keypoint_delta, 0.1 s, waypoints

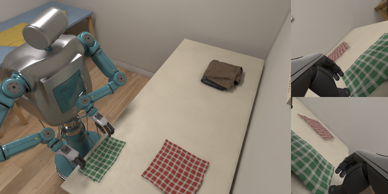R -335 1008 518, 25 96 -15, 82 -29 -49, 32, tips 15 23 124, 21 70 125, 4 70 125. L -219 1008 714, 25 96 -15, -82 29 49, 31, tips 15 -24 124, 21 -70 125, 4 -70 125. Base. Camera 1852, 0 71 71, 100 0 0

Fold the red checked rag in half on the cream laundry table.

R504491498490502506498503501t500499500i500500500m501500500 L504491498490502506498503501t500500500i500499500m500500500 B500500500
